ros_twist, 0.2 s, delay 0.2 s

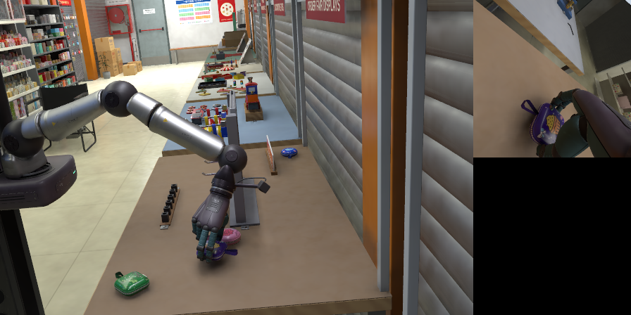R 605 -272 38, -21 12 -97, -37 -93 -3, 64, tips 15 8 125, 24 87 125, 6 87 125, -10 40 59, -21 40 53. Base. Camera 705 -1354 617, -1 95 -30, 100 -1 -9

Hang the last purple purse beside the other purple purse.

twist: {linear: {x: -0.059, y: 0.127, z: 0.057}, angular: {x: 0.68, y: -1.06, z: 0.25}}
gripper: {position: 0.050}
thumb: {thumb_x: 0.001, thumb_y: -0.006, thumb_z: 0.002}
index: {index_x: 0.000, index_y: 0.000, index_z: 0.000}
middle: {middle_x: 0.000, middle_y: 0.000, middle_z: 0.000}
ring: {ring_x: -0.002, ring_y: 0.004, ring_z: -0.005}
little: {little_x: -0.001, little_y: 0.002, little_z: -0.005}
cmd_vel: {linear: {x: 0.000, y: 0.000}, angular: {z: 0.00}}
